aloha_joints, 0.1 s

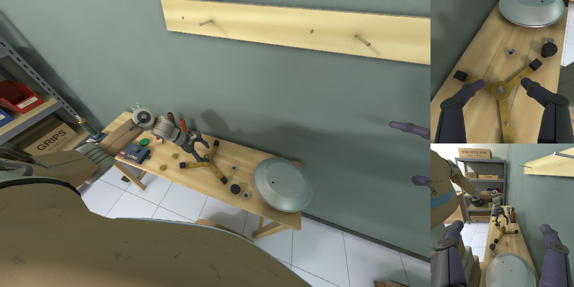R joints 49 67 -29 88 -72 60 129, 379 -281 444, 6 99 -14, 100 -6 -1, 126, tips 0 -74 146, 0 74 147. L joints 25 34 -21 85 -71 -16 119, 425 195 110, 26 -62 -74, -92 -39 0, 61, tips 0 40 146, 0 -37 147. Torso joints 580. Base. Head 21 53. Camera 87 26 682, 56 21 -80, 35 -94 0
[0.436, 0.587, -0.375, 1.485, -1.241, -0.287, 2.077, 0.48, 0.000, 0.040, 0.146, 0.000, -0.037, 0.147, 0.857, 1.176, -0.510, 1.538, -1.248, 1.046, 2.246, 1.00, 0.000, -0.074, 0.146, 0.000, 0.074, 0.147, 0.580, 0.000, 0.000, 0.000, 0.361, 0.920]

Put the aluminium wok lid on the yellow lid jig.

[0.475, 0.540, -0.451, 1.535, -1.223, -0.318, 2.145, 0.98, 0.000, 0.073, 0.146, 0.000, -0.073, 0.147, 0.568, 1.225, -0.356, 1.683, -1.092, 0.896, 2.341, 1.00, 0.000, -0.074, 0.146, 0.000, 0.074, 0.147, 0.580, 0.000, 0.000, 0.000, 0.359, 0.919]
